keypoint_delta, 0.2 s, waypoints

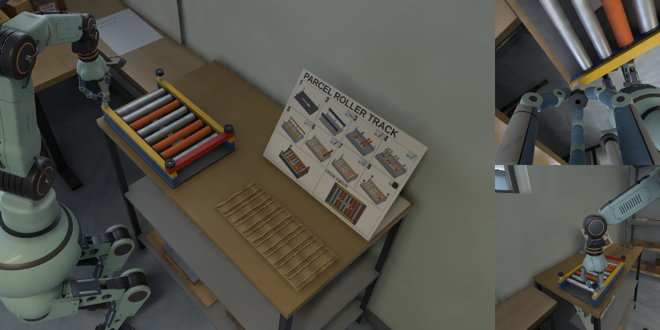R -466 998 1184, 2 100 1, -36 2 -93, 24, tips 0 -20 146, 18 10 146, -17 10 146. Base. Camera 1108, 0 75 66, 100 0 0

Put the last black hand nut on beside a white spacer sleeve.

R500505501495500486506500514t500508496i490493495m509497496 B500500500
